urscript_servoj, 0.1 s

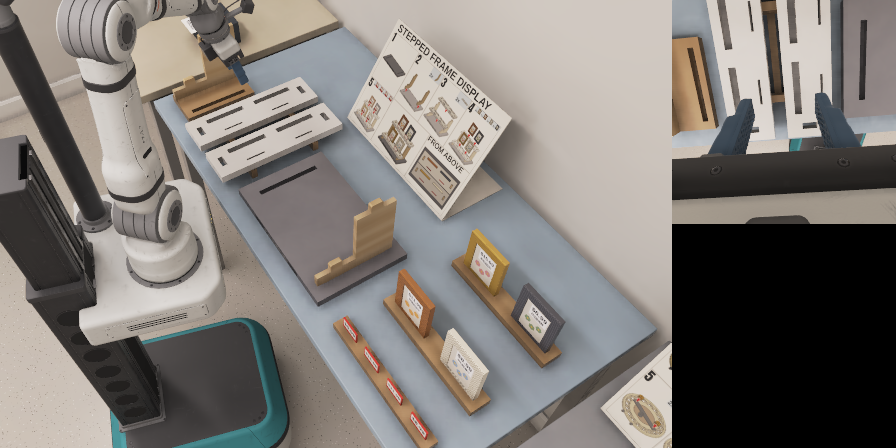R joints -60 1 121 -15 48 53, 304 341 262, 25 6 -97, 28 -96 1, 55. Torso joints 510. Base. Camera 205 -872 1252, 16 58 -80, 96 -27 0
servoj([-1.0487, 0.0116, 2.1144, -0.2531, 0.8465, 0.9202])
rq_move(128)
set_torso([0.510])
set_base([0.000, 0.000, 0.0000])

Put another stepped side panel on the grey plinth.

servoj([-1.1291, 0.1151, 2.0047, -0.2595, 0.8641, 0.9999])
set_base([0.000, 0.000, -0.0001])
